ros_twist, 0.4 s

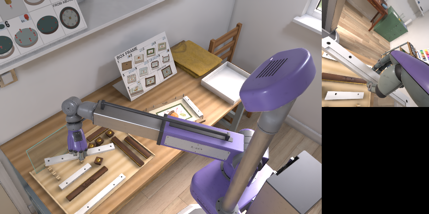R 507 520 254, 12 11 -99, -97 23 -9, 25, tips 15 26 122, 24 66 123, 6 66 122, -8 28 64, -17 31 57. Base. Camera -267 744 1390, 52 -44 -73, -59 -80 6

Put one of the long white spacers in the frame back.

twist: {linear: {x: 0.157, y: -0.119, z: -0.033}, angular: {x: 0.11, y: 0.07, z: -1.15}}
gripper: {position: 0.010}
thumb: {thumb_x: 0.000, thumb_y: 0.000, thumb_z: 0.000}
index: {index_x: 0.000, index_y: 0.000, index_z: 0.000}
middle: {middle_x: 0.000, middle_y: 0.000, middle_z: 0.000}
ring: {ring_x: 0.000, ring_y: 0.000, ring_z: 0.000}
little: {little_x: 0.000, little_y: 0.000, little_z: 0.000}
cmd_vel: {linear: {x: 0.000, y: 0.000}, angular: {z: 0.000}}
